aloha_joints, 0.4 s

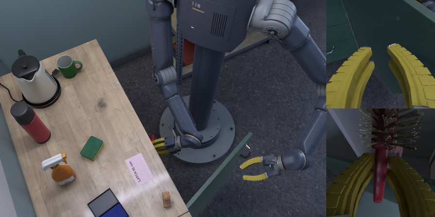R joints 16 -6 -57 52 -4 -123 83, 467 -119 587, 43 -80 -42, 8 -43 90, 20. L joints -8 48 -11 94 -91 58 -85, 448 345 739, 40 -75 -53, -82 -55 16, 25. Camera 992 218 2194, -42 -21 -88, -40 91 -2
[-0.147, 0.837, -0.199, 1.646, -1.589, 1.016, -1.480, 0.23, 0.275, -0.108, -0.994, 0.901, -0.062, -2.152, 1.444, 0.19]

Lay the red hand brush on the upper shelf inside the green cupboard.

[-0.149, 0.837, -0.198, 1.646, -1.587, 1.016, -1.483, 0.22, 0.344, -0.119, -1.035, 0.754, -0.055, -2.003, 1.423, 0.12]
